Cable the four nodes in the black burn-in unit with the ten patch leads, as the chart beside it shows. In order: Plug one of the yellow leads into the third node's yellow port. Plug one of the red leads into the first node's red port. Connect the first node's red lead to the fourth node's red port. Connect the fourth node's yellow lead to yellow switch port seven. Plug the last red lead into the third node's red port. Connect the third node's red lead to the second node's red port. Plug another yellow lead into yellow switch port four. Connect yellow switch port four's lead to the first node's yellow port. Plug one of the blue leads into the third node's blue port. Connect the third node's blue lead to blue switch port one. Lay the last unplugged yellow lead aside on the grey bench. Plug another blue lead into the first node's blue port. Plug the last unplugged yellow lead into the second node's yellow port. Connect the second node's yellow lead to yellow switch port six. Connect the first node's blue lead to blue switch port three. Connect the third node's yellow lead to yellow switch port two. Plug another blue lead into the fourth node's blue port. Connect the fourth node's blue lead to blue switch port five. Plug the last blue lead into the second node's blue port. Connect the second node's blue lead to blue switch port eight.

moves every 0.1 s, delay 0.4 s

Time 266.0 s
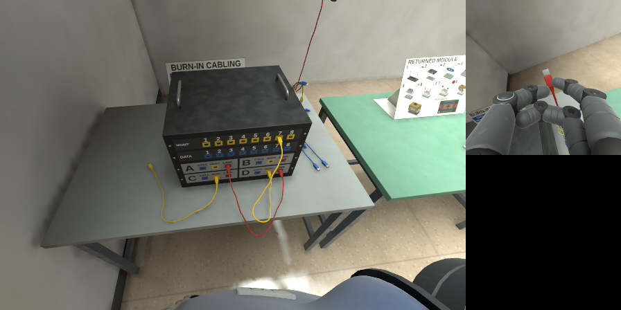C550 R580546480490559580594533488000t500500669i515525679m485476620e657520331 E493549

R505467488502502500500
R504472490502502500500
R503477492
R501486495501501500500
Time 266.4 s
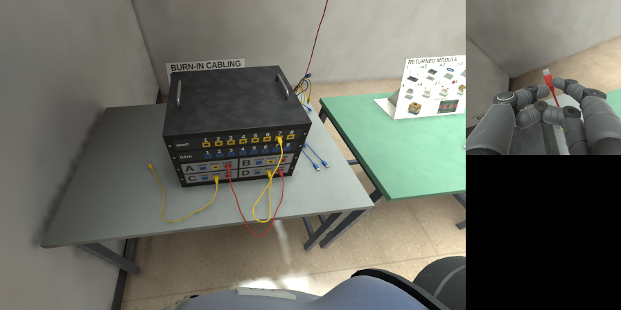C550 R582531476491556583593535487000t500500669i515525679m485476620e658516328 E493549

hold
hold
hold
hold
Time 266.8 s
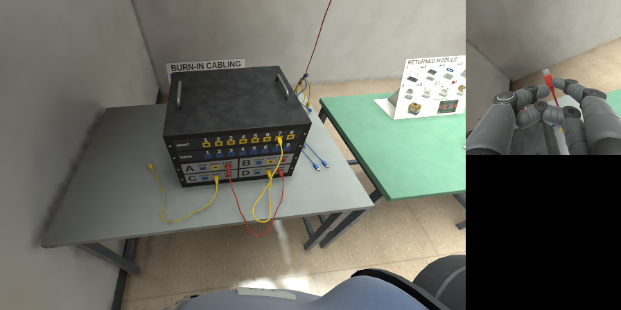C550 R585521473492554584592535486000t500500669i515525679m485476620e658512326 E493549

hold
R498497497
hold
hold
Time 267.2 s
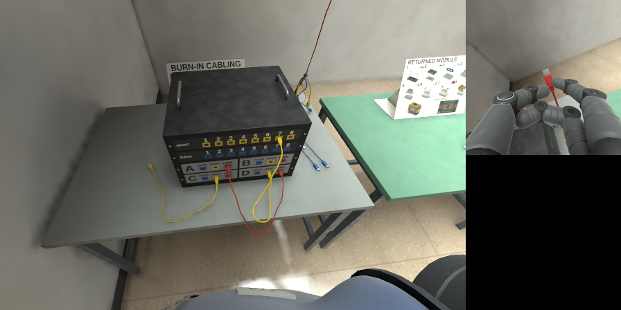C550 R585520473493554584592536485000t500500669i515525679m485476620e658512326 E493549

hold
hold
hold
hold
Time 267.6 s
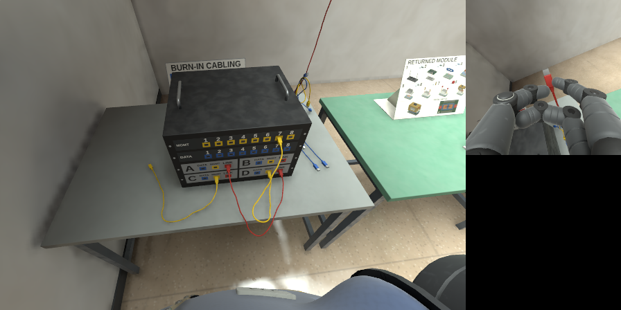C550 R584520473493554584592536485000t500500669i515525679m485476620e658512326 E493549

hold
hold
hold
hold
